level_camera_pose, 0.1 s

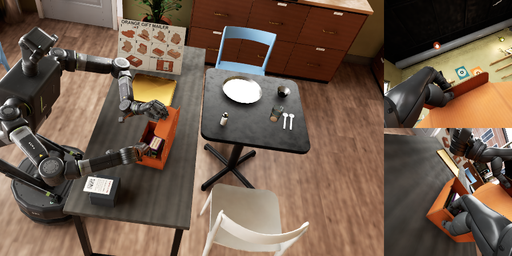R -81 1333 973, 23 97 10, 16 -14 98, 4, tips 16 36 124, 24 55 125, 4 55 125, -13 55 121, -27 56 109. L 12 1149 1084, 87 20 -45, -20 98 4, 0, tips 16 -37 124, 21 -49 125, 5 -50 124, -13 -49 123, -27 -51 109. Base. Camera 1385, 10 74 67, 99 -13 0
R480833493523597510516486598004t500500500i500500500m500500500r500500500l500500500 L503787521587520455480598504000t500500500i500500500m500500500r500500500l500500500 B500500500

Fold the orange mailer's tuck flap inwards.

R480833493523597510516486598000t502528487i496484493m500494498r500496498l501498500 L503793521588514455485599503000t503470485i498517492m500504497r502508497l501502499
